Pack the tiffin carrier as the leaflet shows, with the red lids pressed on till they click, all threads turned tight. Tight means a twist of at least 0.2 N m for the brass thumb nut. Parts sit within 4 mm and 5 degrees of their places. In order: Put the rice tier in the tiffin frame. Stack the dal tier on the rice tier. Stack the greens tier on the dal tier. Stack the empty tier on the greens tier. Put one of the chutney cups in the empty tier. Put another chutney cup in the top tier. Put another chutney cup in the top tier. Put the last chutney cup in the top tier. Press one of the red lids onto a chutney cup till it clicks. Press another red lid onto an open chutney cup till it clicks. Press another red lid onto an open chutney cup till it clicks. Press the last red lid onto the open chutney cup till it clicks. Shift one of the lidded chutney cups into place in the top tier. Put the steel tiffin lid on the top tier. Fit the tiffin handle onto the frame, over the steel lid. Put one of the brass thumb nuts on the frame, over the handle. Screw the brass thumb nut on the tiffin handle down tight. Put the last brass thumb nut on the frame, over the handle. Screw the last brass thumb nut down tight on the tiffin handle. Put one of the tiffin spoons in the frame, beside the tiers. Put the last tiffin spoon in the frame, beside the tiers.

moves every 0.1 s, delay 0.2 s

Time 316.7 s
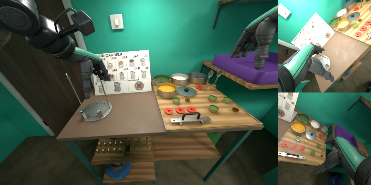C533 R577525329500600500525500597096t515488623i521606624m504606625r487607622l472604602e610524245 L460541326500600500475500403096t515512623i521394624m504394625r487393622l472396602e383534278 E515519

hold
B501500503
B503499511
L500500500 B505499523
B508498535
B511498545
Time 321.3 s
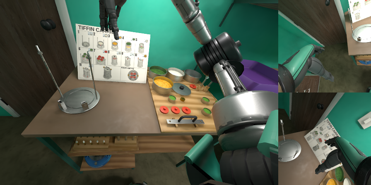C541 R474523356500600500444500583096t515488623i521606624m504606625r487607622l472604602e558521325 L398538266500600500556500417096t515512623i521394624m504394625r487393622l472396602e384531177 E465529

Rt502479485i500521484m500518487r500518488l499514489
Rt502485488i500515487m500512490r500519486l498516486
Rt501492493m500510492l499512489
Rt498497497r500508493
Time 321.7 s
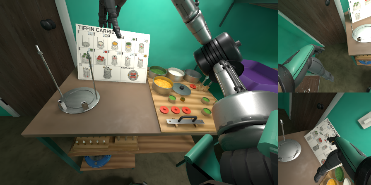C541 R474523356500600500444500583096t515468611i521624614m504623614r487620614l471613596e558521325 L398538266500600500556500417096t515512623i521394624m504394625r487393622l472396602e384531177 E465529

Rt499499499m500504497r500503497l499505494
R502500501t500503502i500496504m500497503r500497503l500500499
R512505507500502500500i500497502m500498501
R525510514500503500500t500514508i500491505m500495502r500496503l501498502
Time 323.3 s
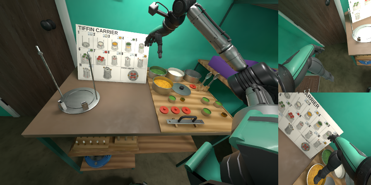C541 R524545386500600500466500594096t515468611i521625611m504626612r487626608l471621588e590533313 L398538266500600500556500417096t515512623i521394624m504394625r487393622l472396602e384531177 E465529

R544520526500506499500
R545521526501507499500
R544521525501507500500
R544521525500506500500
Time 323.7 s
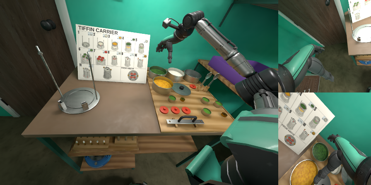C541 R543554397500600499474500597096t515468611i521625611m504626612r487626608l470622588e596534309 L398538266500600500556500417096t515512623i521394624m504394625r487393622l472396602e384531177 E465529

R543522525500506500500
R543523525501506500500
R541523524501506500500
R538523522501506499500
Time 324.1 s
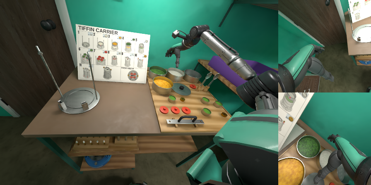C541 R564565409499600500484500599096t515468611i521625611m504626612r487626608l470622588e597536308 L398538266500600500556500417096t515512623i521394624m504394625r487393622l472396602e384531177 E465529

R528522517501505499500
R518521510500503500500
R508513505500502500500
R502506501
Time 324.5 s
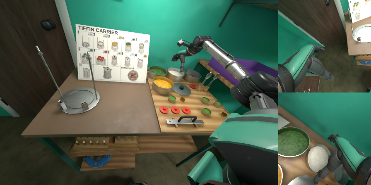C541 R576574416500600500491500600096t515468611i521625611m504626612r487626608l470622588e595537309 L398538266500600500556500417096t515512623i521394624m504394625r487393622l472396602e384531177 E465529

R499501500
hold
hold
hold
hold
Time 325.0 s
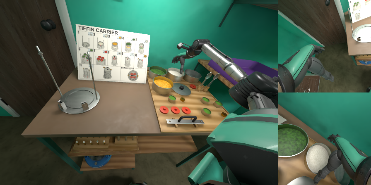C541 R578577417500600500492500600096t515468611i521625611m504626612r487626608l470622588e594538310 L398538266500600500556500417096t515512623i521394624m504394625r487393622l472396602e384531177 E465529

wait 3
R502510497t500506504i500495504m500496504r500496504l501495505
R503521496
R503523497i500495504m500496504r500495504
R501518499i500495504m500495504r500494504l501496503
R500510499i500495504m500495504r500494504l500496503
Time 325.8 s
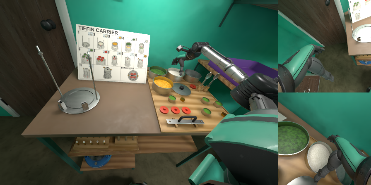C541 R578581416500600500492500600096t515472613i521622614m504623615r487624611l471618591e596539309 L398538266500600500556500417096t515512623i521394624m504394625r487393622l472396602e384531177 E465529

Ri500494504m500494504r500495504l500497503
Rt500502501i500499500m500494503r500495503l500497503
Rt500503502m500494503r500495503l500496504
Ri500497501m500499500r500494504l500494504
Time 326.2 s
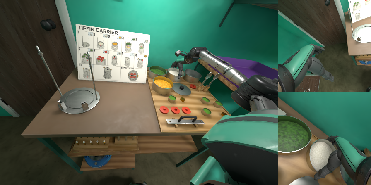C541 R578586416500600500492500600096t515474615i521618618m504618619r488617616l472614595e596539308 L398538266500600500556500417096t515512623i521394624m504394625r487393622l472396602e384531177 E465529

Rt499506502i500493503m500498500
Rt499513505i500489505m500495501r500497501l500497502
Rt499517506i500488505m500492502r500494502
Rt498515505
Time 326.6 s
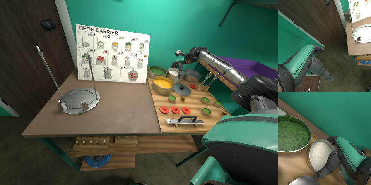C541 R578586416500600500492500600096t516477617i521616618m504616620r487613619l472606601e596539308 L398538266500600500556500417096t515512623i521394624m504394625r487393622l472396602e384531177 E465529

Rr501495501
R500498500r501495501
R499486500
R498470500r501496501
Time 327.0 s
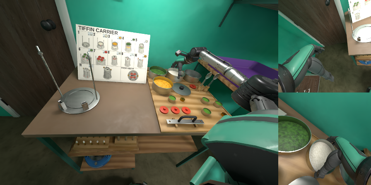C541 R578585415500600500492500600096t516478618i521615618m504615620r487612619l472605602e596539308 L398538266500600500556500417096t515512623i521394624m504394625r487393622l472396602e384531177 E465529

R493454496
R488446492t497514504i499488505m501492502
R481447489
R474451486
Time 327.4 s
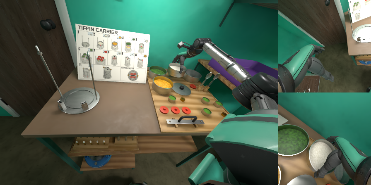C541 R576569414500600500492500600096t516479618i522616619m504615620r487612619l472605602e596537309 L398538266500600500556500417096t515512623i521394624m504394625r487393622l472396602e384531176 E465529

R468456483t497513504r502496501
R465460481
R462464479
R459468477
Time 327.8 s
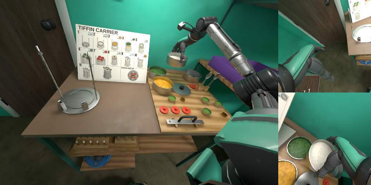C541 R563550407500600500492500600096t516478618i522616619m504615621r488612619l472605601e594535310 L398538266500600500556500417096t515512623i521394624m504394625r487393622l472396602e384531176 E465529

R457472476e491494507
R456474476e489493508
R455476475t497512503i498488504
R455479475
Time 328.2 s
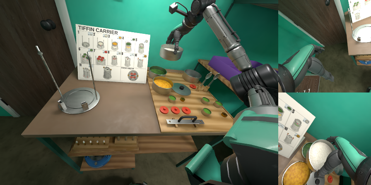C541 R547540398500600500493500600096t516478618i522616619m504615621r488612619l472606601e592533312 L398538266500600500556500417096t515512623i521394624m504394625r487393622l472396602e384531176 E465529

R454481475
R454482474
R454483473
R453485473e475491511
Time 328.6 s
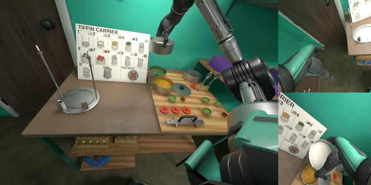C541 R525530386500600500493500600096t516479618i522616619m504616621r488612619l472606601e582530318 L399538266500600500556500417096t515512623i521394624m504394625r487393622l472396602e384531177 E465529

R453487474
R453487474
R452490473
R452490473t497510503m500490502r501495502e468487507
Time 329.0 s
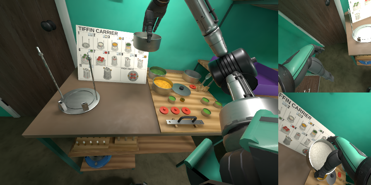C541 R507526377500600500493500600096t516479618i522616619m504616621r488612619l472606601e573528322 L398539267500600500556500417096t515512623i521394624m504394625r487393622l472396602e384532177 E465529

R452491473e473476502
R453491473e474471499
R453492473500499500500m501491502r502494502e472470496 Le500499498
R452495473e469471494
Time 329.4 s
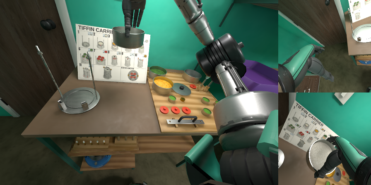C541 R487522365500600500493500600096t516478618i521615619m504615621r487612619l472606601e560522325 L398539266500600500556500417096t515512623i521394624m504394625r487393622l472396602e384532176 E465529

R452495473e467473492
R452495473e466473489
R453497473e462480489
R453498473e458488489
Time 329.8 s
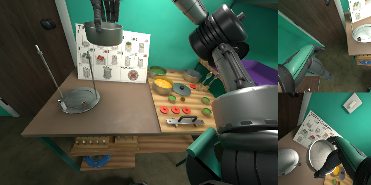C541 R463520352500600500492500600096t516478618i521615619m504615621r488612619l472606601e543506321 L398538266500600500556500417096t515512623i521394624m504394625r487393622l472396602e384531176 E465529

R453501473t496510503e458494488
R456503475e460494486
R467507481
R479509488
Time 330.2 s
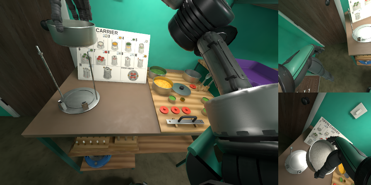C541 R445520342500600500492500600096t516478618i521615619m504615621r488612619l472606601e530503317 L398539266500600500556500417096t515512623i521394624m504394625r487393622l472396602e384531176 E465529

R491508494
R498504498
hold
R501499500
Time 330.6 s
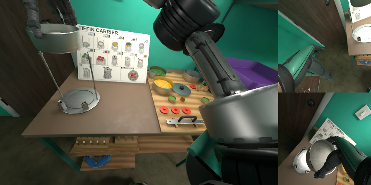C541 R437524338500600500492500600096t515478618i521615619m504615621r488612619l472606601e520504314 L398539266500600500556500417096t515512623i521394624m504394625r487393622l472396602e384531176 E465529

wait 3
Rt498510503m500491502r502493502
hold
R501498499
hold
hold
R502513501500500502500
R503529502499500503500
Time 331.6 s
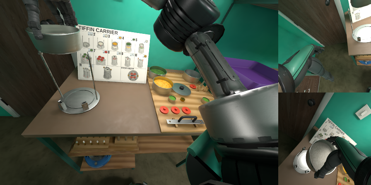C541 R437524338500600500492500600096t516478618i521615619m504615621r488611619l472606601e521504314 L398539266500600500556500417096t515512623i521394624m504394625r487393622l472396602e384531176 E465529

R503543502499500502500
R501549500e509520511
R500553499e507522510
R500553498e506523509
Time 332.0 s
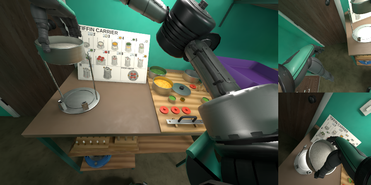C541 R438536338497600500492500600096t516478618i521615619m504615621r488611619l472606601e524510319 L398539266500600500556500417096t515512623i521394624m504394625r487393622l472396602e384531176 E465529

R501553499e503521507
R501553499e503522506
R501550499e502522505
R501546499e499519503
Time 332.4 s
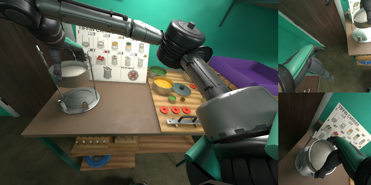C541 R438559338497600500491500600096t516478618i521615619m504615621r488611619l472606601e527519322 L398538266500600500556500417096t515512623i521394624m504394625r487393622l472396602e384531176 E465529

R500536499e499515502
R500525499e499511501
R501515499e500507501
R500507500e500503500
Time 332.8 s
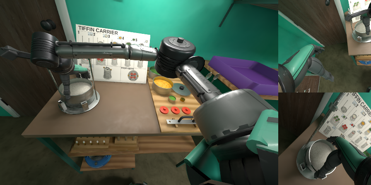C541 R438580338497600500491500600096t516478618i521615619m504615621r488611619l472606601e527528324 L398539266500600500556500417096t515512623i521394624m504394625r487393622l472396602e384531176 E465529

R501504500
R501502499
R501502499
R501501498
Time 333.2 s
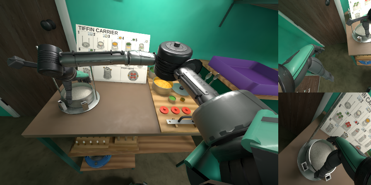C541 R437585338497600500491500600096t516478618i521615619m504615621r488611619l472606601e527530324 L398539266500600500556500417096t515512623i521394624m504394625r487393622l472396602e384531176 E465529

Rt496510503i498488504m501490502
hold
hold
R500501500t499506502i499494502m500495501r501496501
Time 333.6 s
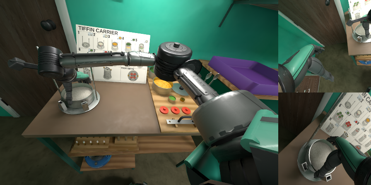C541 R438586338497600500491500600096t516478618i521615619m504615621r488611619l472606601e526530324 L398539266500600500556500417096t515512623i521394624m504394625r487393622l472396602e384531176 E465529

Rt500501500i500501500m499500500r500501500l500501500
Rt500499499i500501499m500501499r500501499
Rt498498499i500502499m500502499r500502499l500502499
Rt500497498i500501498m500502498r500502498l500503498
R501500500t498498498i500502498m500503498r500503498l500503498
Rt501492494i500508494m500508494r500509494l500510491
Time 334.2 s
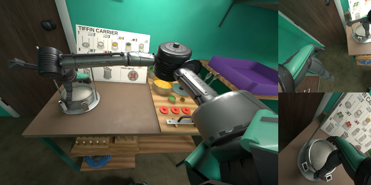C541 R437586338497600500491500600096t517476617i522617618m504616620r488613618l472607601e526531324 L398539266500600500556500417096t515512623i521394624m504394625r487393622l472396602e384531176 E465529

Rt496492493m500508494r500509493
Rt498495496i499505496r500509493
hold
R500493500t501502501r500503498l499504496
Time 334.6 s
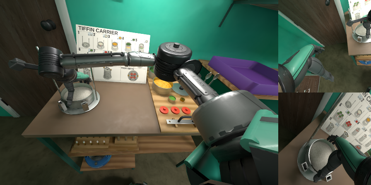C541 R438586338497600500491500600096t517468611i522624613m504623615r487621613l472614595e526531324 L398539266500600500556500417096t515512623i521394624m504394625r487393622l472396602e384531176 E465529

R500481500t501501501
R500467500500502500500l499504496
R500456500500503500500l499504496e498480497
R502449501500505500500l499504496e499477496
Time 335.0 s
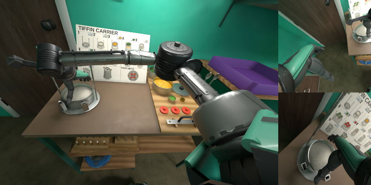C541 R438581338497600500492500600096t515468611i521625611m504626613r487626609l472616593e527528324 L398539266500600500556500417096t515512623i521394624m504394625r487393622l472396602e384531176 E465529

R504445502500506500500l499504496e499477495
R508445503500506499500e500476494
R512446504500506499500e501477494
R517448506500506499500e506476494 Le500500499
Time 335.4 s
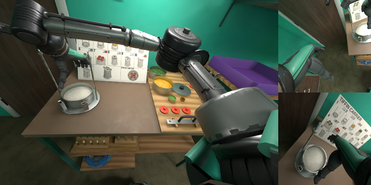C541 R439561338496600500498500600096t515468611i521625611m504626613r487626609l471619590e526520322 L398538266500600500556500417096t515512623i521394624m504394625r487393622l472396602e384531176 E465529

R522451508500507499500e513470492
R529456511500507500500e521466491
R536462513500506500500e529468491
R543470516500506499500e535476493
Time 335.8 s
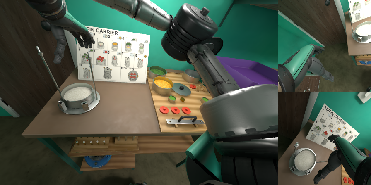C541 R446539341498600500508500600096t515468611i521625611m504626613r487626609l471621588e529509320 L398539266500600500556500417096t515512623i521394624m504394625r487393622l472396602e384531176 E465529

R548481517500507499500e539483494
R551492518500507499500e542493497
R551499519500506499500e542504501
R551506519500506499500e541510502
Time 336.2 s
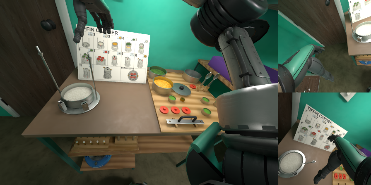C541 R463526347498600500518500598096t515468611i521625611m504626613r487626609l471621588e543498317 L398538266500600500556500417096t515512623i521394624m504394625r487393622l472396602e384531176 E465529

R551512518500507499500e540513501
R550517517499507499500e539517500
R548519517499507499500e537519498
R546522517500506499500e536521496
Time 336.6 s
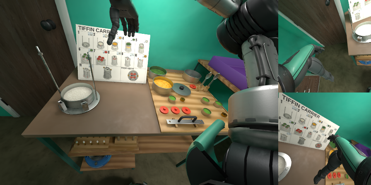C541 R486529356498600501527500596096t515468611i521625611m504626613r487626609l471621588e562502317 L398539266500600500556500417096t515512623i521394624m504394625r487393622l472396602e384531176 E465529

R546524517500506499500e534522495
R545526516500507500500e533523493
R545528515500507500500e529523492
R544530515500506499500e528524490
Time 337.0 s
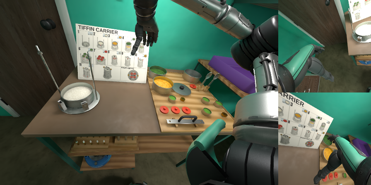C541 R509540364499600500537501593096t515468611i521625611m504626613r487626609l471621588e581513315 L398538266500600500556500417096t515512623i521394624m504394625r487393622l472396602e384531176 E465529

R542530516500506499500
R541532515500507499500
R540534514500507499500
R539535514500506500500
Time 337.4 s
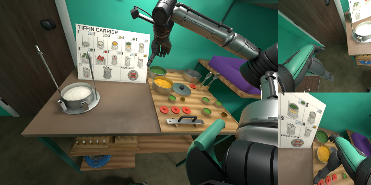C541 R528552371499600500546501589096t515468611i521625611m504626613r487626609l471621588e593523310 L399538266500600500556500417096t515512623i521394624m504394625r487393622l472396602e384531176 E465529

R537535513500506500500
R531532510501506499500
R521528507501504499500
R511520504500503500500
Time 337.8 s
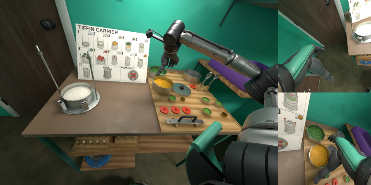C541 R542566376499600499553501585096t515468611i521625611m504626613r487626609l471621588e599530306 L398538266500600500556500417096t515512623i521394624m504394625r487393622l472396602e384531176 E465529

R504511501
R500504500
hold
hold
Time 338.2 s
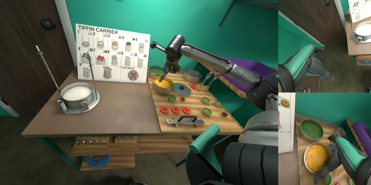C541 R548575378500600500557501582096t515468611i521625611m504626613r487626609l471621588e601533304 L398538266500600500556500417096t515512623i521394624m504394625r487393622l472396602e384531176 E465529

hold
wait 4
R497512499t500506504i500496504m500494504r500495504l501495505
R494523499
R496524499i500495504m500494504r500495504
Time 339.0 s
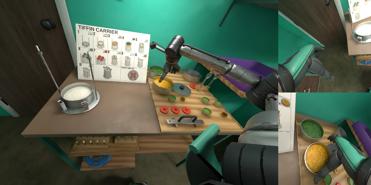C541 R548577378500600500557500582096t515469611i521624612m504625613r487625610l471620589e601534304 L398538266500600500556500417096t515512623i521394624m504394625r487393622l472396602e384531177 E465529

R499518499i500493504m500495503r500495504l500496504
R500510499i500493504m500495503r500495504l500496504
R500503500t500501500m500496503r500494504l500495504
Rt500502501i500501499m500496503r500494504l500495504
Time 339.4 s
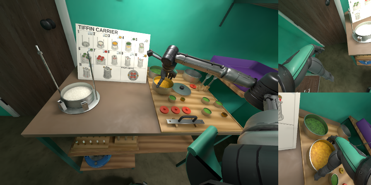C541 R547585378500600500557500582096t515474615i521618616m504618618r487619614l472615594e600534304 L399538266500600500556500417096t515512623i521394624m504394625r487393622l472396602e384531176 E465529

Rm500496503r500494503l500496503
Rt499500500i500501500m500499500r500497502
Rt500505502i500496502m500497500r500498501
Rt499513505i500491504m500495500r500497501
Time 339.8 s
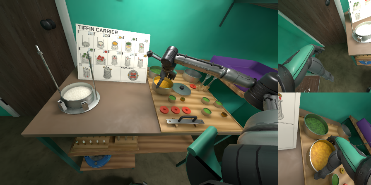C541 R546585378500600500557500582096t516476616i521618616m504616621r487613619l472609599e600534304 L399538266500600500556500417096t515512623i521394624m504394625r487393622l472396602e384531177 E465529

Rt500519507i500489504m500494501r500496501
Rm500493502
Rt499517505i500489504m500491502r501495501l500499501
R499498499
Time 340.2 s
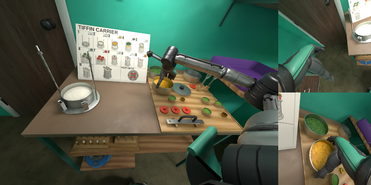C541 R546585378500600500557501582096t516478618i521615618m504615620r487612619l472608599e600534304 L398538266500600500556500417096t515512623i521394624m504394625r487393622l472396602e384531176 E465529

R496488498500499500500t498516505
R490476497501497500500r501496501
R479466493501495499500
R470463489500494499500
R464463487500493500500e484482512
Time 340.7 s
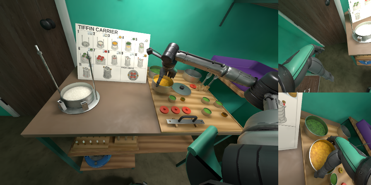C541 R545581377499600500556500583096t516479618i521615618m504615620r487612619l472607600e600533304 L399538266500600500556500417096t515512623i521394624m504394625r487393622l472396602e384531176 E465529

R462465486500493500500t497515504i499489504m501491502e482479512
R462466486500493500500e480479513
R462468485500493500500e479480512
R461467486500493500500e478479511
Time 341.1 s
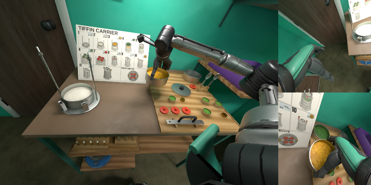C541 R530566372500600500547500588096t516479618i521615618m504615620r487612618l472607600e594527310 L398539266500600500556500417096t515512623i521394624m504394625r487393622l472396602e384531176 E465529

R461468486500493500500e476478510
R461468485500492500500e474479509
R460468485499492500500t497514504m501490503e471478508
R460469485499493500500e470479507
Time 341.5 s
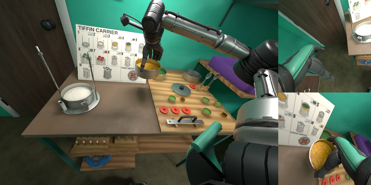C541 R513552366500600500538500593096t516479618i521615618m504615620r487612618l472607600e584518315 L398539266500600500556500417096t515512623i521394624m504394625r487393622l472396602e384531176 E465529

R459470485500493501500e469479505
R459471485500493501500e470479502
R459471485500493500500t496513503
R459472485500493500500
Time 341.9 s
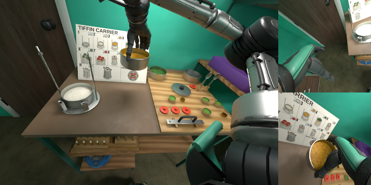C541 R496540359500600500527500596096t516479618i521615618m504615621r487612618l472607600e571509318 L398539266500600500556500417096t515512623i521394624m504394625r487393622l472396602e384531176 E465529

R458472485501493500500
R458474484501493501500
R457475484500492501500e464484493
R457476484500493500500t497511503r501495502e462484490
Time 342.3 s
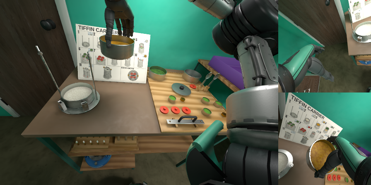C541 R475526352501600500516500599096t516479618i521615618m504616621r487612618l472607600e552499317 L398538266500600500556500417096t515512623i521394624m504394625r487393622l472396602e384531176 E465529

R456477484500493500500e460488489
R455481483500493501500e461490487
R454486483501493501500i498488504r501494502
R457496484501493500500
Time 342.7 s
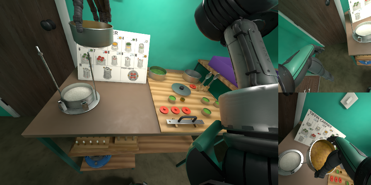C541 R459518346501600499506501600096t516479618i521615618m504615621r487612619l472607600e539495314 L398539266500600500556500417096t515512623i521394624m504394625r487393622l472396602e384531176 E465529

R462508485500493500500
R475517490500495501500
R490520496500497501500
R499515499
